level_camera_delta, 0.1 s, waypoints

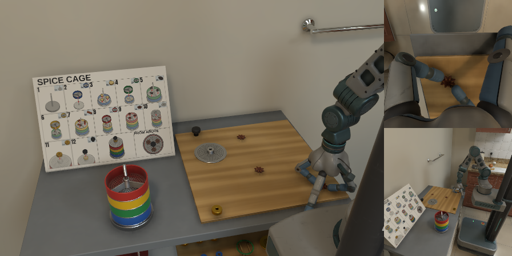R 379 747 765, 0 100 0, -82 0 57, 28, tips 0 -23 128, 124 0 138, 0 24 127, -125 0 138. Base. Camera 744, -1 56 83, 100 1 0

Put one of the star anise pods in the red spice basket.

R500500500500501500492t500504500i500500500m500496500r500500500 B500500500
